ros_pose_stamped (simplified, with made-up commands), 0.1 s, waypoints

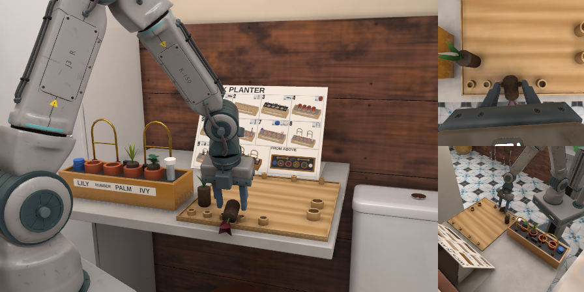R 499 -56 51, 30 14 -94, 43 -90 0, 47. Camera -190 -641 427, 72 65 -25, 67 -75 -2
pose: {position: {x: 0.4985, y: -0.0555, z: 0.0514}, orientation: {x: -0.962, y: -0.216, z: -0.162, w: 0.038}}
gripper: {position: 0.0471}

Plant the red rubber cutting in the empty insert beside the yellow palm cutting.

pose: {position: {x: 0.4983, y: -0.0557, z: 0.0405}, orientation: {x: -0.962, y: -0.212, z: -0.167, w: 0.035}}
